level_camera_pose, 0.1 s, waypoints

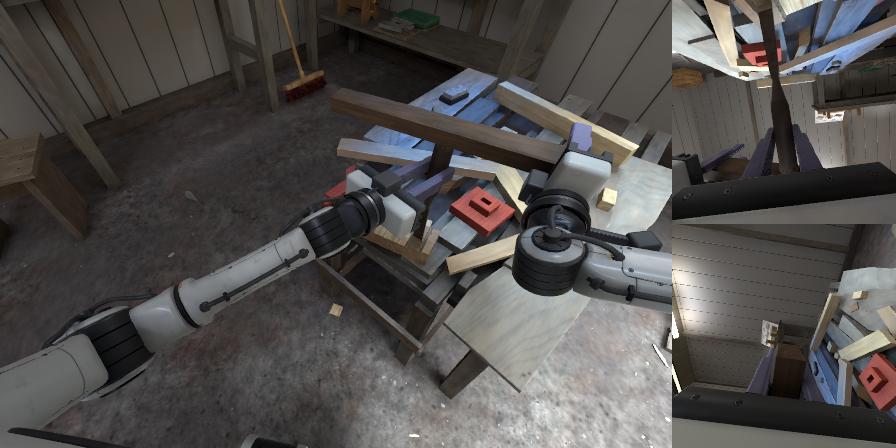R 367 294 422, 53 0 85, 0 100 0, 30. L 183 375 455, 77 8 63, -63 1 77, 32. Base. Head 10 49. Camera 1046, 0 76 65, 100 0 0
R592573355553500585500600500030 L546594364577508563437501577032 B500500500 E500500

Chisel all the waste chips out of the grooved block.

R592574356552500586501600499037 L546595364577509563437501577022 E500505
